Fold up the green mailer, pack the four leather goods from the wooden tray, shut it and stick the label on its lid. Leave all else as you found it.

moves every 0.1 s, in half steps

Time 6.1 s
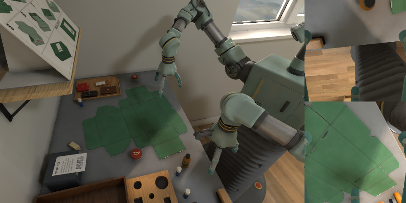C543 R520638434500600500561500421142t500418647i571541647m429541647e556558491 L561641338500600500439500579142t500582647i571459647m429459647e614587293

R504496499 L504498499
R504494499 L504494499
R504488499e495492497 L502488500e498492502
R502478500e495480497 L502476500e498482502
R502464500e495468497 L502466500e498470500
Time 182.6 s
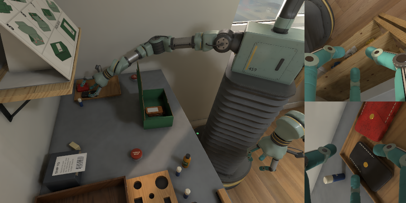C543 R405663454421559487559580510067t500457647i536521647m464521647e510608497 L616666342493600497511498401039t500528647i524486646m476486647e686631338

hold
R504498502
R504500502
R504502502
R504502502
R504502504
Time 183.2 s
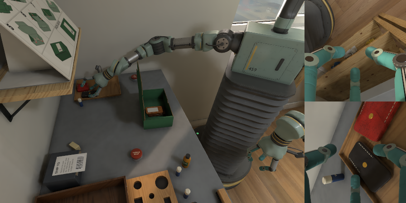C543 R404664455421559487559580510067t500457647i536521647m464521647e510609497 L616666342493600497511498401039t500528647i524486646m476486647e686631338

hold
R504500506
R504500506
R502502506
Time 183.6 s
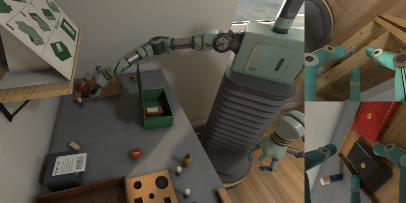C543 R404665455421559487559580510067t500457647i536521647m464521647e510609497 L616666342493600497511498401039t500528647i524486646m476486647e686631338

R502502506
R502502506
R504502506
R504502506
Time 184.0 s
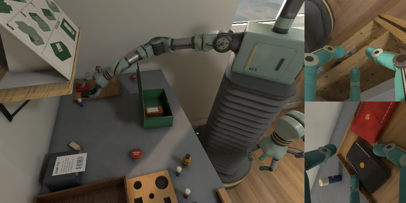C543 R404665456421559487559580509067t500457647i536521647m464519646e510610497 L616666342493600497511498401039t500528647i524486646m476486647e686631338

R504502506m500503500
R503502508
R503500510m500504500
R503500512m500505501
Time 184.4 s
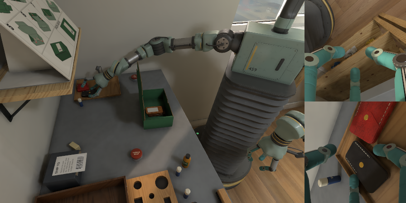C543 R404666456421559486559580509067t500457647i536521647m464518646e510610497 L616666342493600497511498401039t500528647i524486646m476486647e686631338

R503500512
Rm500506500
Rm502506500
hold
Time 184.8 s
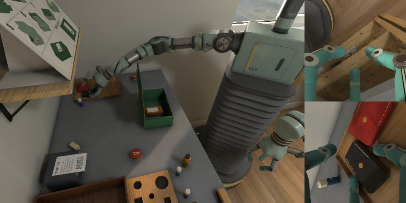C543 R404666457421559486559580509068t500457647i536521647m462520647e510609498 L616666342493600497511498401039t500528647i524486646m476486647e686630338

Rm503506500
hold
Rm503506500
Rm504506500
Rt500504500i496498500m506502500
R504504504504498502500t500512500i489494500m511496500
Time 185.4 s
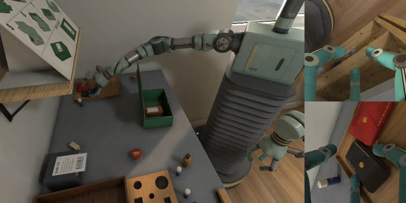C543 R404666458421559486559580508067t500458647i535520647m463520647e510609498 L616666342493600497511498401039t500528647i524486646m476486647e686630338

R506506502t500512500m511495500
R506504500t500511500i494497500
R506500500502500504500t500499499i496499498m504499498
R506500500t500501498i491497497m509497497
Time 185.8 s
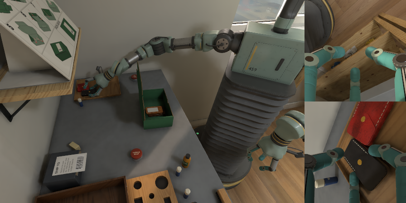C543 R404667458420559487558581511050t500469646i531515647m469515647e511610498 L616666342493600497511498401039t500528647i524486646m476486647e686630338

Rt500504497i485494495m514495495
Rt500506498i485495495m514495496
Rm513496496
hold
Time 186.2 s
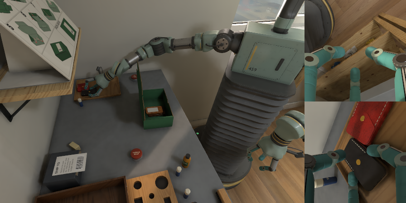C543 R404668458420558487557581511045t500474644i530512646m469512646e511610498 L616666342493600497511498401039t500528647i524486646m476486647e686631338

R504492502
R504486502
R504476502
R504460502500500500500
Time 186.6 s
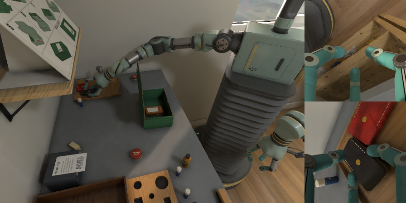C543 R404666457420558487557581511044t500475644i530512646m469512646e511609498 L616666342493600497511498401039t500528647i524486646m476486647e686631338

R504448502
R504456502
hold
hold
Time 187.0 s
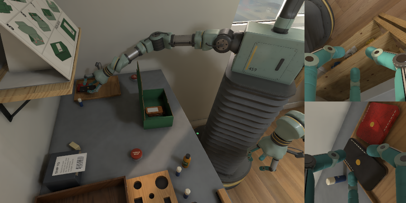C543 R404660458420558487557581511044t500475644i530512646m469512646e510603500 L616666342493600497511498401039t500528647i524486646m476486647e686630338

hold
hold
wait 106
R504448502
R504402502
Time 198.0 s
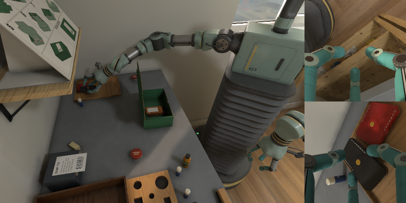C543 R404659457420559487558581511044t500475644i530512646m469512646e510602500 L616666342493600497511498401039t500528647i524486646m476486647e686631338

R508364501
R520364501502498496500
R547374507501498490500
R571388515503500482500
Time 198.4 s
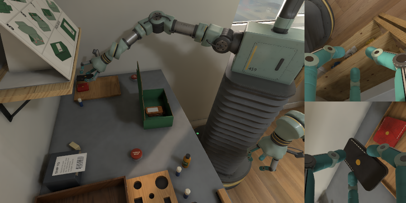C543 R406637457421560487559580512044t500475644i530512646m469512646e509572498 L616666342493600497511498401039t500528647i524486646m476486647e686631339

R594410528502502476500
R606430533504502472500e553358490
R621456534506500466500e556386500
R628476534507500461500e555416516
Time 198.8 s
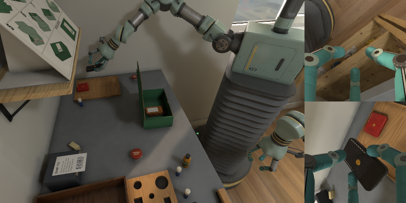C543 R423624462431571489570570513044t500475644i530512646m469512646e518545497 L616666342493600497511498401039t500528647i524486646m476486647e686631338

R632490531507500457500e552440531
R634496531507500457500
R634498529507498457500
R636498529507498457500
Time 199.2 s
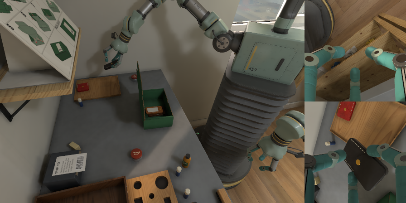C543 R446623469450586492585551515044t500475644i530512646m469512646e528535503 L616666342493600497511498401039t500528647i524486646m476486647e686630338

R636498529507498455500
R634496529507498455500e540474527
R632496529507498455500e537474520
R632496529507498455500e536482524
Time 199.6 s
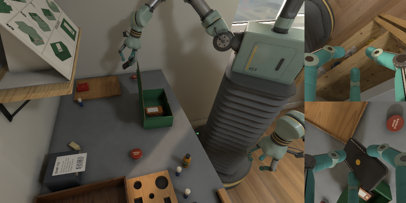C543 R469623474473596496595528516044t500475644i530512646m469512646e537529509 L616666342493600497511498401039t500528647i524486646m476486647e686630339

R634498529507498455500e533504542
R632500525507496457500e528522556
R612510501506496470500e513528545
R588524466
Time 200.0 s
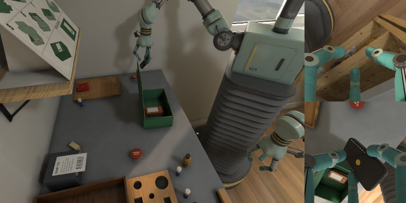C543 R492624479496600500598504517044t500475644i530512646m469512646e543531518 L616666342493600497511498401039t500528647i524486646m476486647e686631338

R561540426500498500500
R543550399499498512500
R534556383497500520500
R532558380495500522500
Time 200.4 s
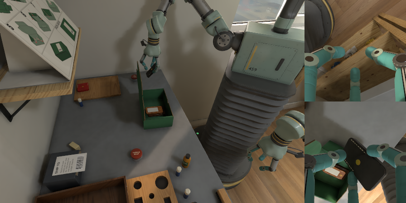C543 R500632464491600500598508518044t500475644i530512646m469512646e537531511 L616666342493600497511498401039t500528647i524486646m476486647e686631338

R534560379493500522500
R532558380493498522500e419534403
R528548376494498524500e417548397
R520538374494500528500
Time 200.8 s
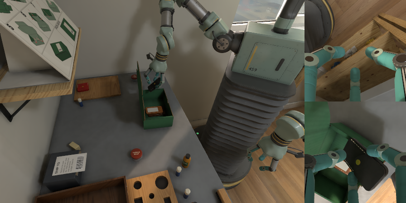C543 R505642443478598498596522519044t500475644i530512646m469512646e524535494 L616666342493600497511498401039t500528647i524486646m476486647e686630338

R512532381492500533500
R509538393492500537500
R503550424491500541500
R499564454491500545500
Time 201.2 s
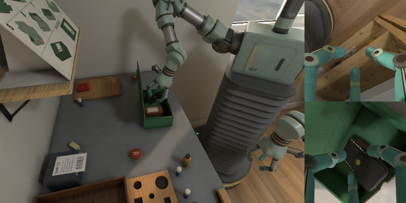C543 R506649424459591495589542518044t500475644i530512646m469512646e513543471 L616666342493600497511498401039t500528647i524486646m476486647e686630338

R498564476489500541500
R499556486490500535500
R499544492491500523500
R502534496
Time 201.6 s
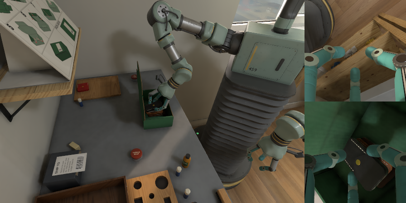C543 R504659420441581491579559515044t500475644i530512646m469512646e508556454 L616666342493600497511498401039t500528647i524486646m476486647e686630338

R502524500498500504500
R502514502
hold
hold
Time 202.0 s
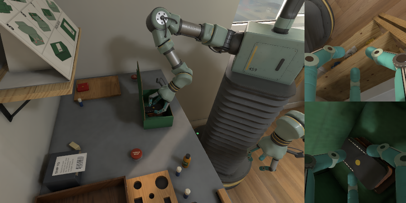C543 R504663420439579490577562515044t500475644i530512646m469512646e507560451 L616666342493600497511498401039t500528647i524486646m476486647e686630338

hold
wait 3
R500496500
hold
hold
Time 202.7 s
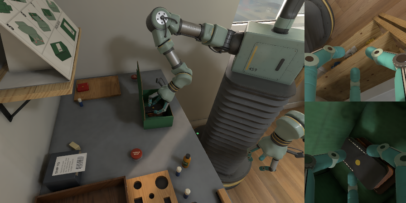C543 R504663420439579490577562515044t500475644i530512646m469512646e507560452 L616666342493600497511498401039t500528647i524486646m476486647e686630338

hold
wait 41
Ri488497496m512497496
Rt500492502i495501499m505501499
R504494502t500477503i511510501m490510501
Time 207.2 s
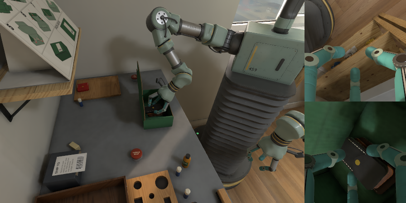C543 R504663420439579490577562515045t500473644i530512645m469511645e507560452 L616666342493600497511498401039t500528647i524486646m476486647e686630338

Rt500469502i521516501m480515501
R504490502t500475501i522517501m479516501
R504488502i514510500m487511500
R504478502i505504500
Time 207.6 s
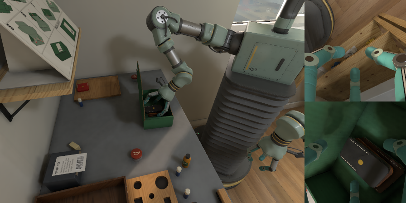C543 R504662420439579490577562515100t500442647i551529647m449528647e507559452 L616666342493600497511498401039t500528647i524486646m476486647e686630338

R506468504500500498500e503478522
R505448510503500486500e507458572
R505430516506502470500e517438611
R505420518507500457500e534414618
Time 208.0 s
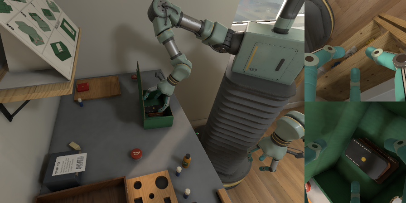C543 R505653422448585492583553516103t500441647i552529647m448530647e509553463 L616666342493600498511498401039t500528647i524486646m476486647e686630338

R504422536507500453500e551404605
R501436568505500458500e557414610
R495452601505500462500e560436622
R490466625504502466500e562456626
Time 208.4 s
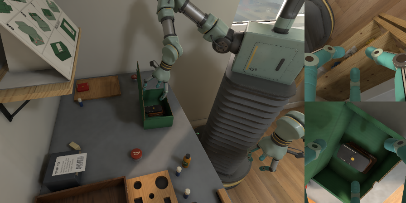C543 R505644434471596496594529517103t500441647i552529647m448530647e518538484 L616666342493600498511498401039t500528647i524486646m476486647e686630339

R485478637504502468500e562470614
R477490642504502472500e557482600
R471498642506500474500e548496587
R469502642506500474500
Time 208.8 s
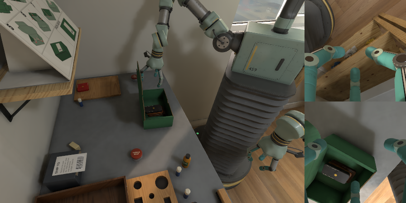C543 R501643458488599498598512516103t500441647i552529647m448530647e528534503 L616666342493600497511498401039t500528647i524486646m476486647e686631338

R467502636506500476500
R462502629505500480500
R445502602502500496500
R414500558499500518500
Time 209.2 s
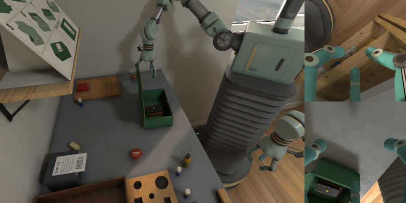C543 R495644477498600499599502516103t500441647i552529647m448530647e534538516 L616666342493600497511498401039t500528647i524486646m476486647e686631338

R387498518497500540500
R371496494495500552500
R367498489494500557500
R365498489492500557500
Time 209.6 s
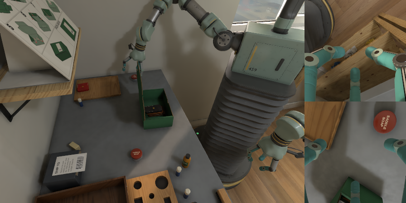C543 R470644479469595496594531515103t500441647i552529647m448530647e531542516 L616666342493600498511498401039t500528647i524486646m476486647e686631338

R365500489492500555500e461542485
R365506487491500553500
R367514487493500551500
R367524485493500547500
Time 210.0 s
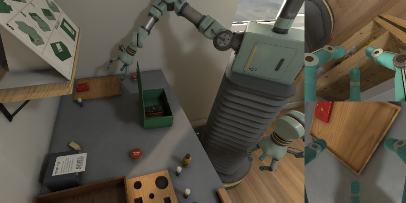C543 R448645477445583493582555513103t500441647i552529647m448530647e525552515 L616666342493600497511498401039t500528647i524486646m476486647e686631338

R367528485493500543500
R367532485493500541500
R375530486495500538500
R393526487496500534500
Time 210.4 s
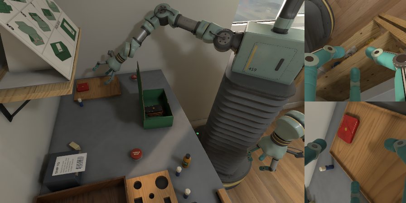C543 R422651475425566490565575510103t500441647i552529647m448530647e517570513 L616666342493600497511498401039t500528647i524486646m476486647e686631338

R421518489498500526500
R457508493
R484500497499500508500
hold
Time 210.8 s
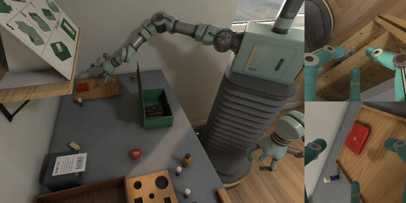C543 R413653473420559490558581510103t500441647i552529647m448530647e513580509 L616666342493600497511498401039t500528647i524486646m476486647e686631338

hold
R504496500
R504496498
R508496493 B499497500
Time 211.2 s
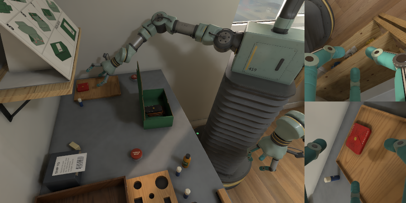C543 R413653473420559489558581509103t500441647i552529647m448530647e513580509 L616666342493600497511498401039t500528647i524486646m476486647e686631338

R513496489 B497493500
R517498485 B495490500
R517500485 B495489500
R519498483 B495490500
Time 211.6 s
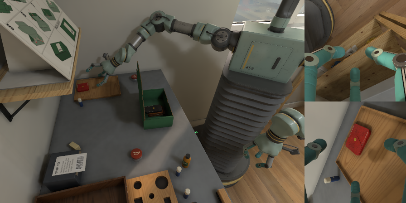C543 R413653474420559489558581509103t500441647i552529647m448530647e511580512 L613666345493600497511498401039t500528647i524486646m476486647e684630341

R519494483 B496491500
R517494485 B498494500
hold
hold
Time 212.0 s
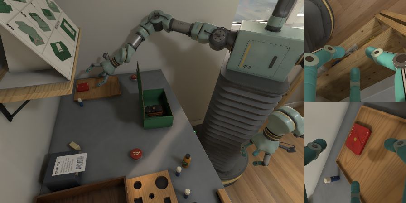C543 R413653473420558489558581509103t500441647i552529647m448530647e509579515 L611666347493600497511498401039t500528647i524486646m476486647e682631344

hold
hold
hold
hold
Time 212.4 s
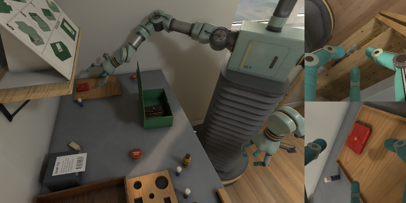C543 R413653473420558489558581509103t500441647i552529647m448530647e509579515 L612666347493600497511498401039t500528647i524486646m476486647e682631343

hold
hold
R478504497498500506500
R454512495497498510500
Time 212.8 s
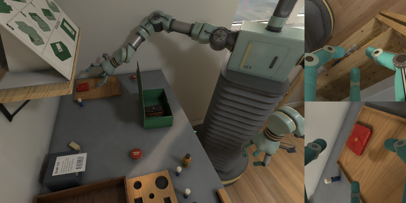C543 R411653473419557489556582509103t500441647i552529647m448530647e509580514 L612666347493600497511498401039t500528647i524486646m476486647e682631343

R433520492497498514500
R427522493497498516500
R427520491497498516500
R429518493497498516500
